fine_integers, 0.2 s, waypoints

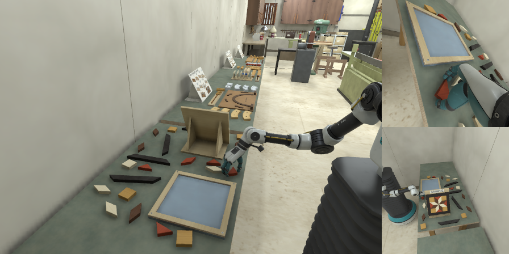R 458 -377 21, 0 0 -100, 86 51 0, 60, tips 15 9 125, 23 84 126, 7 84 125, -10 40 66, -21 39 60. Base. Camera 587 611 745, 8 -90 -43, -99 -10 1
45814,-37702,2125,-15525,-27257,7,5982,1516,935,12462,2321,8386,12558,680,8448,12540,-970,4023,6643,-2144,3885,5995,0,0,0

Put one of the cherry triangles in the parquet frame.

45875,-37660,1663,-15528,-27264,9,6009,1526,919,12462,2382,8424,12561,648,8431,12544,-972,4025,6656,-2125,3886,6006,1,6,1
